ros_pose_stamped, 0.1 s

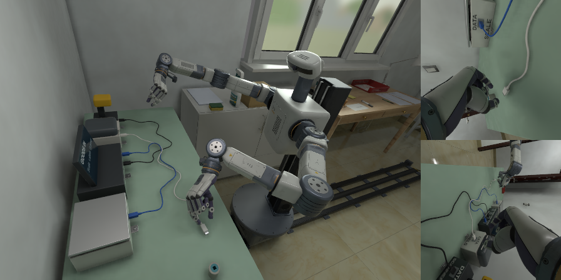R 765 -72 169, 61 36 -71, -50 86 0, 17, tips 15 24 124, 15 69 125, 7 43 74, -10 40 66, -21 40 59. L 552 496 51, -28 65 -71, -92 -39 0, 16, tips 15 -25 124, 15 -69 125, 6 -43 74, -10 -41 66, -21 -39 59. Base. Camera 649 878 638, -17 -80 -58, -99 13 11
right_pose: {position: {x: 0.7647, y: -0.0722, z: 0.1692}, orientation: {x: -0.241, y: 0.892, z: 0.100, w: 0.368}}
right_gripper: {position: 0.0174}
right_thumb: {thumb_x: 0.0153, thumb_y: 0.0241, thumb_z: 0.1245}
right_index: {index_x: 0.0152, index_y: 0.0695, index_z: 0.1252}
right_middle: {middle_x: 0.0066, middle_y: 0.0434, middle_z: 0.0742}
right_ring: {ring_x: -0.0098, ring_y: 0.0404, ring_z: 0.0663}
right_little: {little_x: -0.0212, little_y: 0.0395, little_z: 0.0593}
left_pose: {position: {x: 0.5520, y: 0.4964, z: 0.0512}, orientation: {x: -0.770, y: 0.511, z: 0.319, w: 0.212}}
left_gripper: {position: 0.0160}
left_thumb: {thumb_x: 0.0155, thumb_y: -0.0252, thumb_z: 0.1241}
left_index: {index_x: 0.0154, index_y: -0.0692, index_z: 0.1253}
left_middle: {middle_x: 0.0064, middle_y: -0.0433, middle_z: 0.0739}
left_ring: {ring_x: -0.0103, ring_y: -0.0407, ring_z: 0.0657}
left_little: {little_x: -0.0213, little_y: -0.0391, little_z: 0.0594}
base: {forward: 0.0000, left: 0.0000, turn_left: 0.000}

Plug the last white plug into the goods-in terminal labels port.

right_pose: {position: {x: 0.7649, y: -0.0722, z: 0.1691}, orientation: {x: -0.240, y: 0.893, z: 0.100, w: 0.368}}
right_gripper: {position: 0.0173}
right_thumb: {thumb_x: 0.0152, thumb_y: 0.0242, thumb_z: 0.1245}
right_index: {index_x: 0.0149, index_y: 0.0688, index_z: 0.1261}
right_middle: {middle_x: 0.0066, middle_y: 0.0435, middle_z: 0.0744}
right_ring: {ring_x: -0.0099, ring_y: 0.0404, ring_z: 0.0664}
right_little: {little_x: -0.0210, little_y: 0.0395, little_z: 0.0593}
left_pose: {position: {x: 0.5523, y: 0.4986, z: 0.0272}, orientation: {x: -0.770, y: 0.511, z: 0.320, w: 0.211}}
left_gripper: {position: 0.0161}
left_thumb: {thumb_x: 0.0159, thumb_y: -0.0255, thumb_z: 0.1243}
left_index: {index_x: 0.0152, index_y: -0.0690, index_z: 0.1253}
left_ring: {ring_x: -0.0103, ring_y: -0.0407, ring_z: 0.0653}
left_little: {little_x: -0.0216, little_y: -0.0391, little_z: 0.0587}
